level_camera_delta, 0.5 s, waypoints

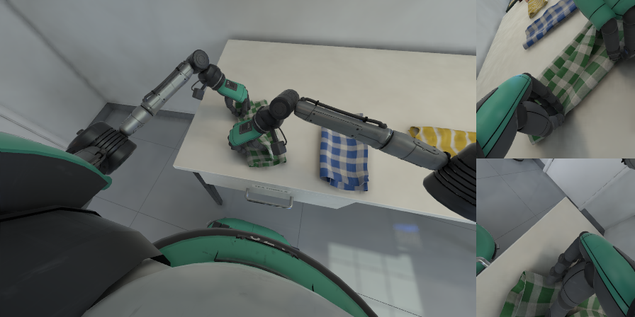R -5 462 261, 3 100 -1, -100 3 3, 47, tips 2 -27 114, 18 29 115, 5 40 120, -13 47 121, -28 49 110. L -16 461 432, 7 100 0, -99 7 12, 1, tips 14 -39 124, 20 -57 126, 5 -54 124, -12 -54 122, -31 -59 111. Base. Head 17 54. Camera 1257, -4 89 46, 100 4 0

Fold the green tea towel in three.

R500499500500500500499t500500500i500500499m499500500r500500500l500500500 L500502500500499500529t499504501i501471503m500477507r500470506l499473499 B500500500
